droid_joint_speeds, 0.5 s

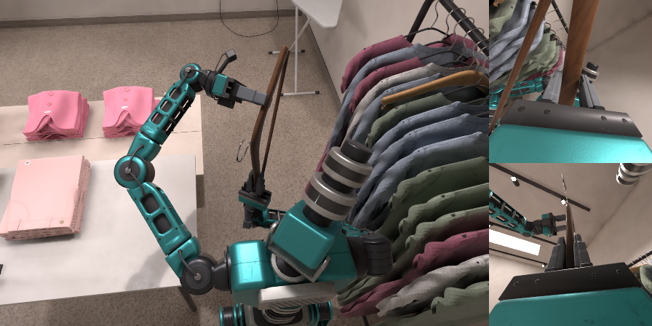R joints 34 5 -75 102 -134 -76 -118, 313 48 457, 17 -2 99, -55 -83 7, 18. L joints 115 33 -85 72 15 79 -18, 383 32 697, -55 -83 7, -53 40 75, 35. Torso joints 258. Camera -187 156 1253, 57 -8 -82, -11 -99 2

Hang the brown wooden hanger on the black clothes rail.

[0.00, 0.00, 0.00, 0.00, 0.00, 0.00, 0.00, 1.00, 0.00, 0.00, 0.00, 0.00, 0.00, 0.00, 0.00, 0.23, 0.000]
